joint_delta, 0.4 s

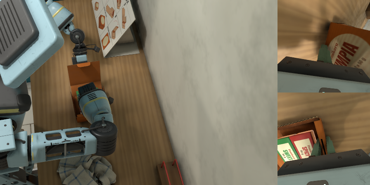R joints 101 8 -115 98 -109 67 100, 401 5 806, 11 -1 -99, -5 -100 0, 17. L joints 92 61 -110 103 -54 37 6, 400 204 826, -4 -70 -71, -6 -71 70, 0. Torso joints 466. Base. Camera 246 -793 2281, 22 49 -84, 95 -30 7

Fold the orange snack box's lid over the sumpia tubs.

R499503499502498499500506 B500500500
